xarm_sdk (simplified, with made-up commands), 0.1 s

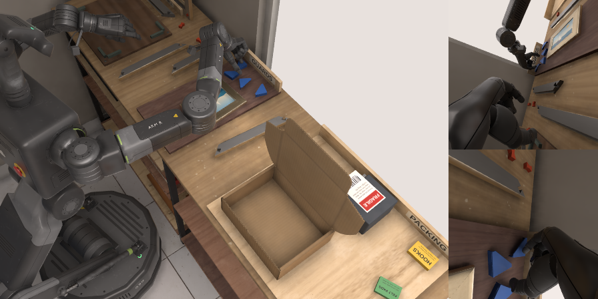R 710 -200 45, 15 -51 -85, 80 56 -20, 33, tips 15 13 124, 14 78 125, 6 43 74, -10 40 66, -22 39 60. L 491 117 134, 58 -3 -81, -44 83 -34, 34, tips 15 -13 124, 15 -81 125, 6 -43 75, -10 -40 66, -22 -39 59. Base. Camera -169 -875 1158, 42 36 -83, 65 -76 0
right.set_servo_cartesian([710.0, -199.8, 45.1, -166.8, 29.4, 131.6])
right.set_gripper_position(295)
right.move_thumb(15.2, 12.7, 124.3)
right.move_index(13.8, 78.5, 125.1)
right.move_middle(6.2, 43.4, 74.0)
right.move_ring(-10.1, 39.9, 66.4)
right.move_little(-21.6, 39.1, 59.5)
left.set_servo_cartesian([491.0, 117.5, 134.1, -157.0, 28.0, -141.0])
left.set_gripper_position(302)
left.move_thumb(14.7, -13.0, 124.3)
left.move_index(15.1, -80.8, 125.1)
left.move_middle(6.0, -43.4, 74.7)
left.move_ring(-10.1, -40.1, 66.2)
left.move_little(-21.7, -39.1, 59.5)
base.move(0.0, 0.0, 0.0)

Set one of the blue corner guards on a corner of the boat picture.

right.set_servo_cartesian([708.4, -201.8, 56.2, -167.2, 28.6, 129.4])
right.set_gripper_position(310)
right.move_thumb(15.3, 12.8, 124.3)
right.move_index(15.8, 82.1, 125.2)
right.move_middle(6.4, 43.5, 74.5)
right.move_ring(-10.1, 40.0, 65.9)
right.move_little(-20.8, 39.4, 59.4)
left.set_servo_cartesian([491.7, 117.5, 134.1, -157.1, 28.1, -141.0])
left.set_gripper_position(303)
left.move_thumb(14.7, -12.8, 124.3)
left.move_index(15.1, -81.0, 125.2)
left.move_middle(6.5, -43.4, 74.5)
left.move_ring(-10.2, -40.2, 65.6)
left.move_little(-20.8, -39.4, 59.4)
base.move(-0.1, 0.0, 0.0)
